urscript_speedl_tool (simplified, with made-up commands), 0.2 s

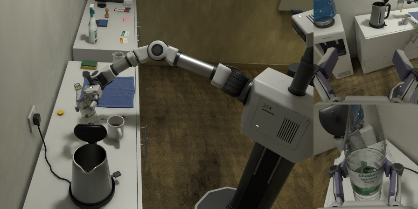R -231 840 1016, -13 2 -99, -96 26 13, 57. L 501 666 440, -92 28 26, 27 1 96, 96. Camera 1061, 5 62 79, 100 -9 0

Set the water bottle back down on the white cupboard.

right: speedl(in_tool([-0.186, 0.103, -0.068, -0.05, 0.08, -0.65]), a=5)
right: rq_move(113)
left: speedl(in_tool([0.000, 0.000, 0.000, 0.00, 0.00, 0.00]), a=5)
left: rq_move(0)
